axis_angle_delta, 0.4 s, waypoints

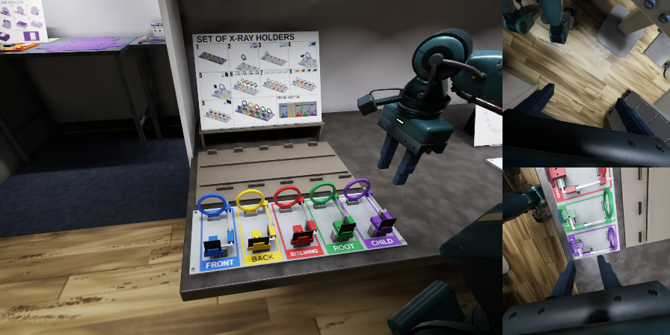R 298 -462 173, -1 -1 -100, 94 -35 0, 40. L 285 379 242, 0 0 -100, 0 100 0, 110. Base. Head -29 37. Camera 105 -42 460, 70 -39 -60, -48 -87 0

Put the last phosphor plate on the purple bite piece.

done
